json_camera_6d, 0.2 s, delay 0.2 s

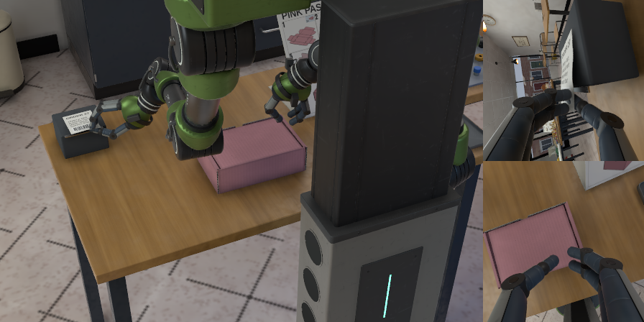R 107 -107 1836, -7 54 84, 99 -8 13, 13, tips 0 -16 145, 12 14 146, -12 15 147. L -377 -96 1928, -96 24 17, 29 84 46, 0, tips 0 14 146, 12 3 138, -12 2 138. Base. Camera 2009, -1 -79 -62
{"right": {"position": [0.107, -0.107, 1.836], "rotation": [-0.131, -0.841, 0.525, 0.989, -0.075, 0.127], "gripper": 0.013, "thumb": [0.000, -0.016, 0.145], "index": [0.012, 0.014, 0.146], "middle": [-0.012, 0.015, 0.147]}, "left": {"position": [-0.377, -0.096, 1.928], "rotation": [0.028, -0.491, 0.871, 0.291, 0.837, 0.463], "gripper": 0.000, "thumb": [0.000, 0.014, 0.146], "index": [0.012, 0.003, 0.138], "middle": [-0.012, 0.002, 0.138]}, "base": [0.000, 0.000, 0.000]}

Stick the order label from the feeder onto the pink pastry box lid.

{"right": {"position": [0.108, -0.106, 1.837], "rotation": [-0.131, -0.840, 0.526, 0.989, -0.075, 0.127], "gripper": 0.013, "thumb": [0.000, -0.015, 0.146], "index": [0.012, 0.014, 0.147], "middle": [-0.012, 0.014, 0.147]}, "left": {"position": [-0.382, -0.126, 1.917], "rotation": [0.040, -0.341, 0.939, 0.355, 0.884, 0.305], "gripper": 0.000, "thumb": [0.000, 0.011, 0.145], "index": [0.012, 0.005, 0.137], "middle": [-0.012, 0.006, 0.137]}, "base": [0.000, 0.000, 0.000]}
